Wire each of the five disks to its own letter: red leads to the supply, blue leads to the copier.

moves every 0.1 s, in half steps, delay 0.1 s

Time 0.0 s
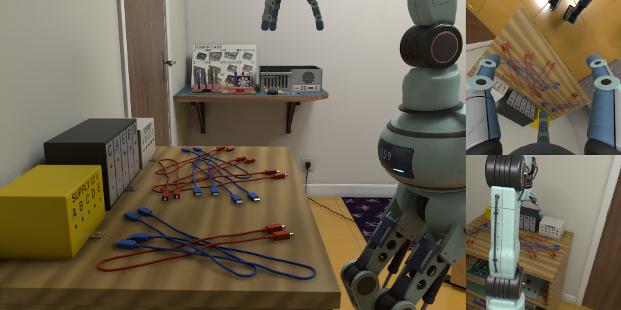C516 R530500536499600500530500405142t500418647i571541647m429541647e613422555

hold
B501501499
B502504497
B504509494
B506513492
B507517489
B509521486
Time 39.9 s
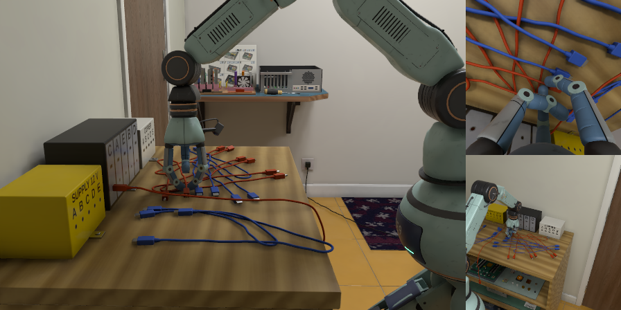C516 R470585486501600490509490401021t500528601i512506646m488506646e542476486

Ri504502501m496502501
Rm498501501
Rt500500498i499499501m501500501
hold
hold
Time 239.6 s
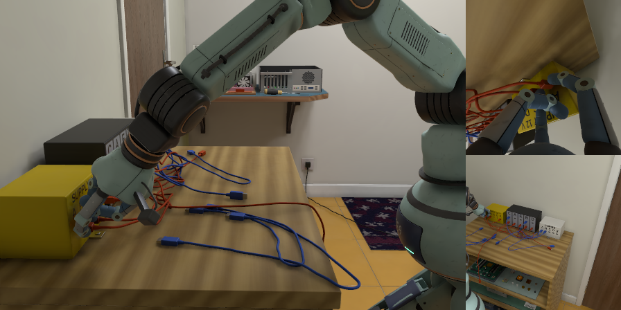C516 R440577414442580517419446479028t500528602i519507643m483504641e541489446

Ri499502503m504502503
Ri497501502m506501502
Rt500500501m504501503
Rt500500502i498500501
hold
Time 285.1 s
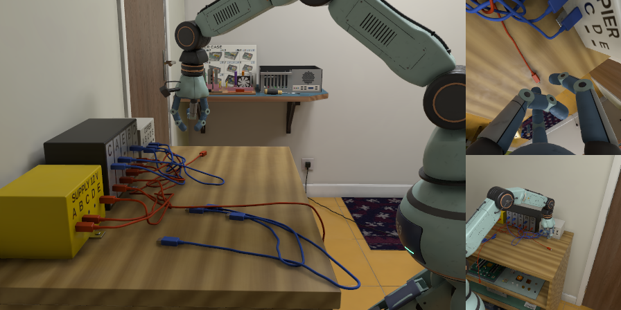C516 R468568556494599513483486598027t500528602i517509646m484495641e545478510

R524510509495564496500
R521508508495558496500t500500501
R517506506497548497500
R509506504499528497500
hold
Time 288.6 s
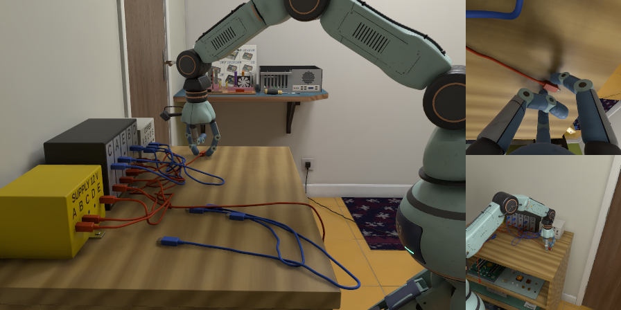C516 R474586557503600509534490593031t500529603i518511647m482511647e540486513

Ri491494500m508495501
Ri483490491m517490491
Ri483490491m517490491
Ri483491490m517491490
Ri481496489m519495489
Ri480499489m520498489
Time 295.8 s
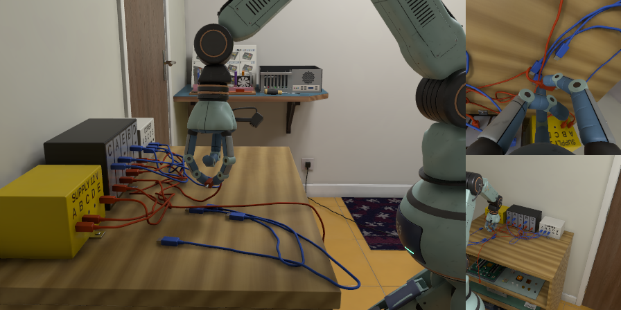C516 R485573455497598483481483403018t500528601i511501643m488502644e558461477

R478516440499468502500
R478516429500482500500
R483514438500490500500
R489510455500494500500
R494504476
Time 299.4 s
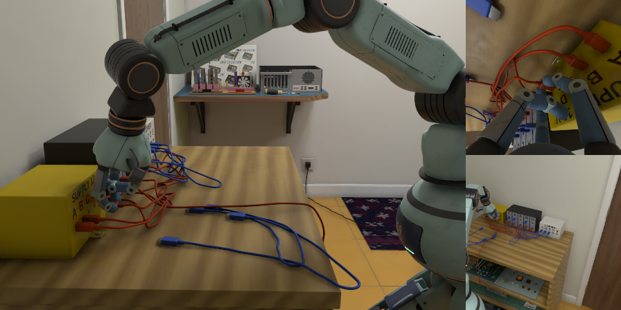C516 R443577436476595521404474505019t500529602i511501643m488502644e535492455

R491500501t500500499
R494500500499500504500
R494502500500500506500
R493502502500500511500
R492502499501500513500
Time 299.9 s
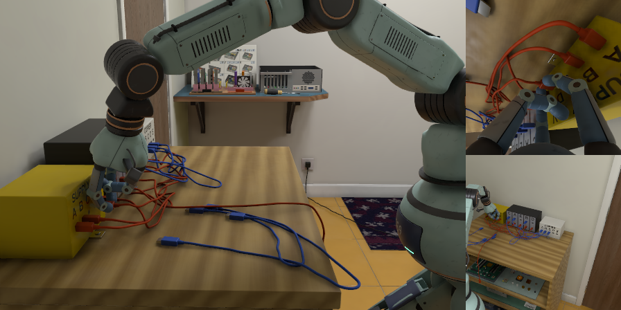C516 R442577436473594521404471505018t500529601i511501643m488502644e535492455

R496500500501500509500
hold
hold
R496500499
hold
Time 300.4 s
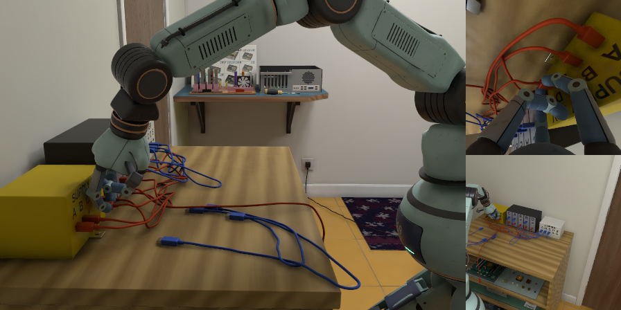C516 R441577436467592522406465505018t500528601i511499643m488501644e536490455

R496502500499500502500
R493504502500500511500
R489504502502500522500
R485502501502500529500
R485502501501500526500
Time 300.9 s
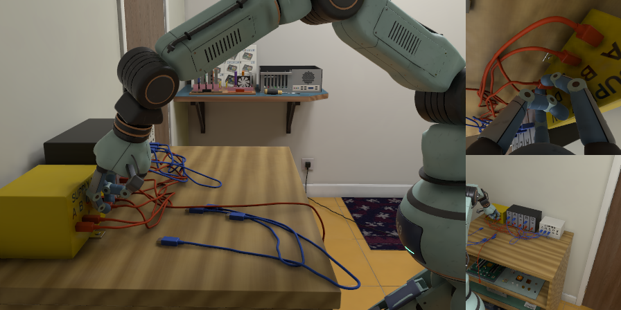C516 R440577436460589522409458505018t500529601i511498642m488500643e537488455

R487502499500500517500
R492502499
R498502499
R503504499
R507502498
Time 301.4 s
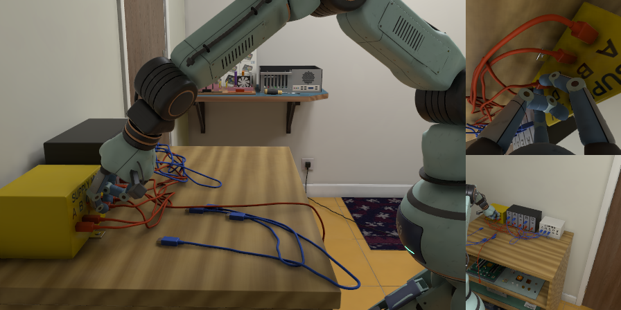C516 R439577436449583523415447505019t500528601i510496641m488498642e539485455

R511502500
hold
hold
hold
Ri508504499m492504499
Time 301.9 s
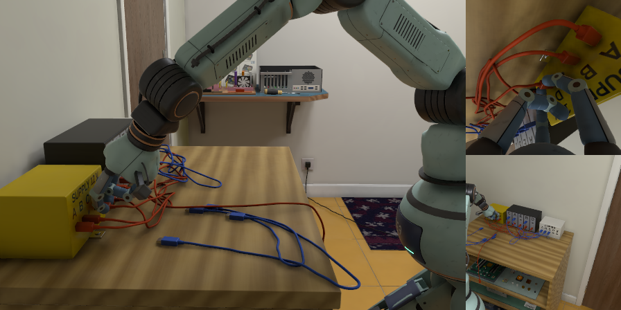C516 R440577436449583522416447505018t500529601i511500643m488503644e540484455

hold
Rt500500501i508504499m492504499
Ri509505499m491504499
Rt500500501i506504500m491504500
Ri503502501m492504502
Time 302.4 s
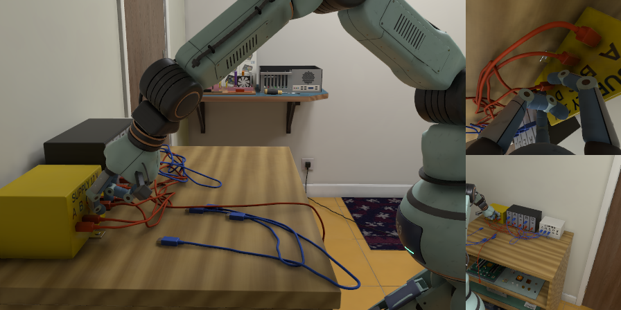C516 R440577436449583522416447505031t500528602i520506641m481507641e540484455

Rt500500498m495502504
Rt500499498m501498503
Rm506495502
R499500502m507494501
Rm506495501
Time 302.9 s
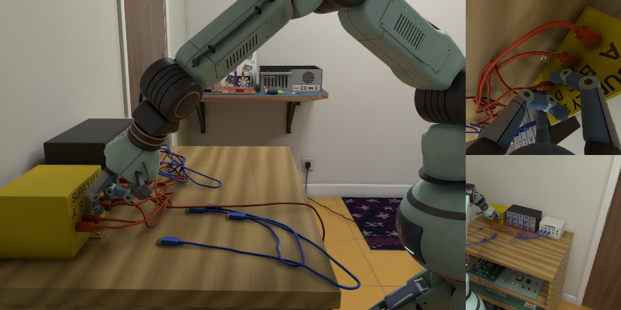C516 R440577436449583523416447505030t500528600i522507642m483505643e540484455

Rt500500501i499500500m501500501
Rt500501502m498503500
Rm494507498
R503494499m494508498
R508478497i499500501m497504499
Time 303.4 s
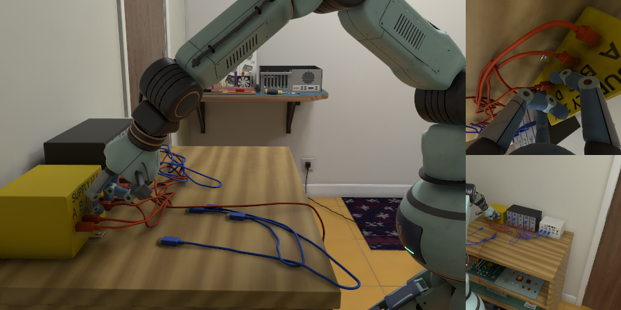C516 R440577436449583523416447505031t500528602i522507642m483507643e540484455

R526468499499498497500i498502502m501500502
R554468505498496495500i498503503m504498502
R578478515497496492500i498503503m505498502
R592492522496494488500m503499502
R598502524495492485500i498501501
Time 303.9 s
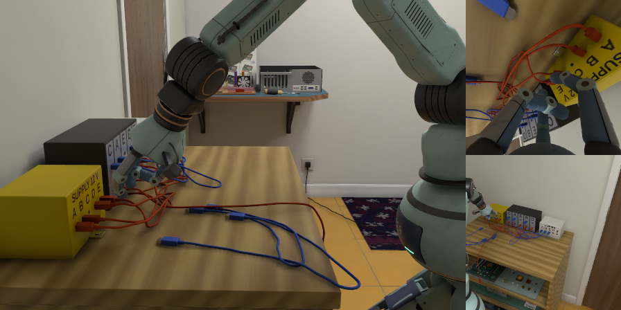C516 R454571438452585519413450503030t500529602i520510646m484508645e548473459

R601506526493492485500
R603506527493492485500
R603506528495492485500
R601506528495492485500
R601506526495492485500
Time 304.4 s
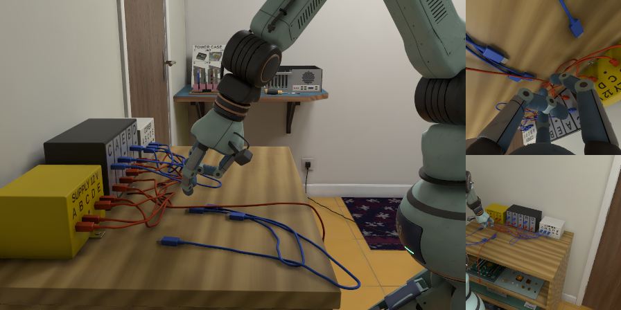C516 R482572445461592511408461498029t500529602i518511646m484508647e563459467

R599506527495492485500
R599506527495492485500
R601506526493492485500
R601506526493492485500
R599506527495492485500
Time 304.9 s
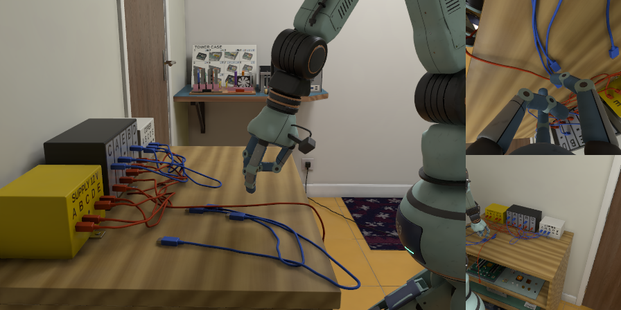C516 R510574452472596503404473492029t500529602i518511646m485508647e578451475

R593506525495492485500
R580506520496494488500
R559504514497496490500
R535502509498496493500
R516502504
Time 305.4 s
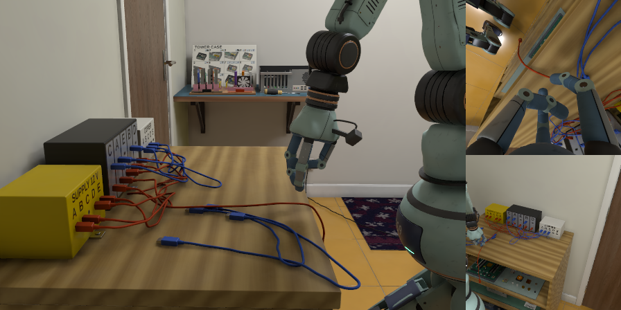C516 R531575457482598498403482487029t500529602i518511646m485508647e591446481

hold
hold
hold
R499510502
R499520502
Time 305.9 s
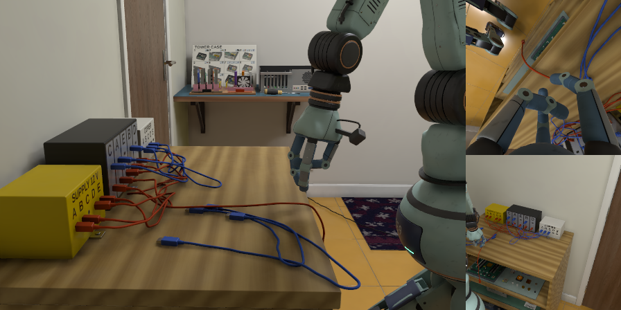C516 R532576458483598498402483487029t500529602i518511646m485508647e592446482

R497532501
R500540500
R500534500
R499524502
R499514502
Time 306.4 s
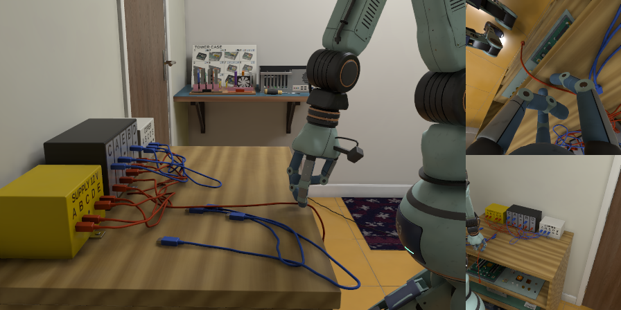C516 R532584458483599498402483487029t500529602i518511646m485508647e584448479

R500504500
hold
hold
Ri492495501m509496500
Ri488493496m514493494
Ri487492495m515492493
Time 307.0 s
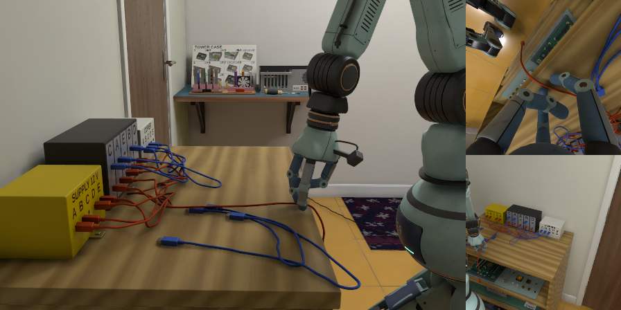C516 R532585458483598498402483487027t500529602i517510647m486508647e582449478

Ri487492493
hold
hold
Rt500500499
Rt500499498
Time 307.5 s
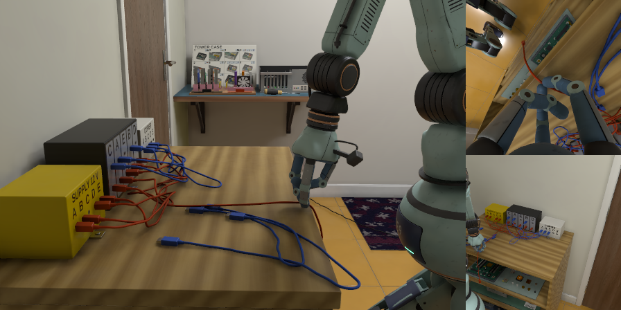C516 R532585458483598498402483487012t500529602i508502644m494501643e582449478

hold
hold
hold
Rt500500501
Rt500501502
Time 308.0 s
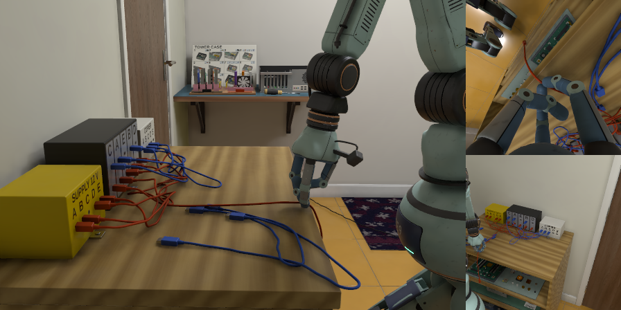C516 R532585458483598498402483487012t500528600i508502644m494501643e582449478

hold
hold
hold
Rt500500498i503504502m496505503
Rt500499498i507506502m491508503
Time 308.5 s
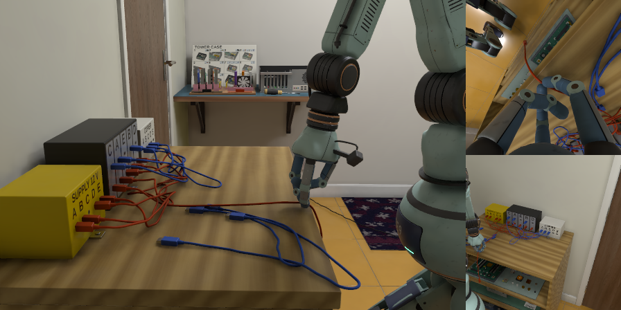C516 R532585458483598498402483487012t500529602i508502644m494501643e582449478

Ri507506502
hold
hold
Rt500500501
hold
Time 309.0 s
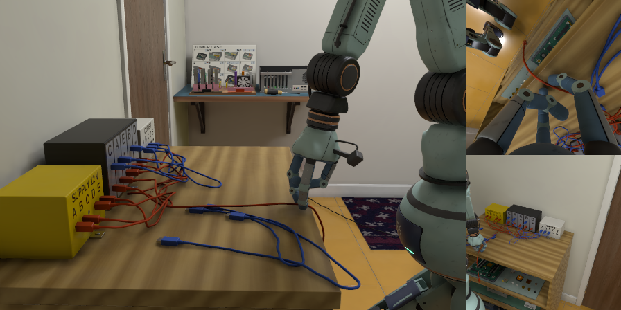C516 R532585458483598498402483487025t500528600i515509646m485508646e582449478

Rt500501502
hold
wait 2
R500502500
hold
hold
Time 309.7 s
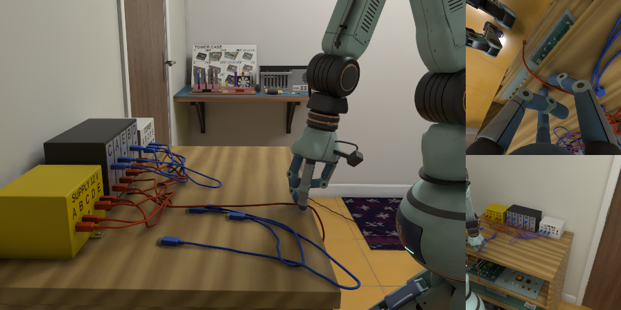C516 R532586458483598498402483487026t500529602i515509647m485508646e582449478

hold
hold
Ri492495500m509495499
Ri488493497m511494497
Ri488493496m511494496
Rm507496497
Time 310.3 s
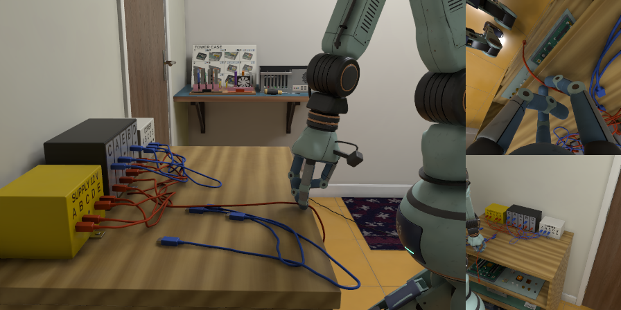C516 R532586458483598498402483487016t500529602i508505646m492504645e582449478

hold
hold
R500500500t500500499
Rt500499498
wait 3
Rt500500501i508507501m491507502
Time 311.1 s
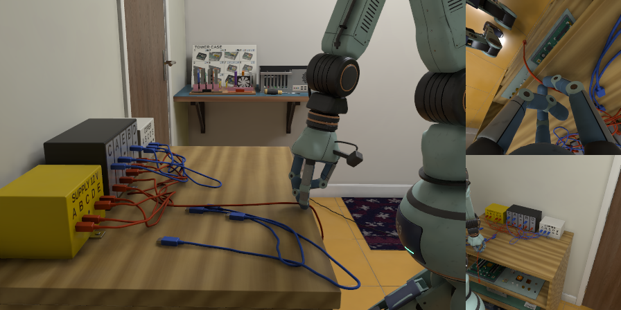C516 R532586458483598498402483487014t500528601i508503646m493502645e582449478

hold
Rt500501502
hold
hold
Rt500500498
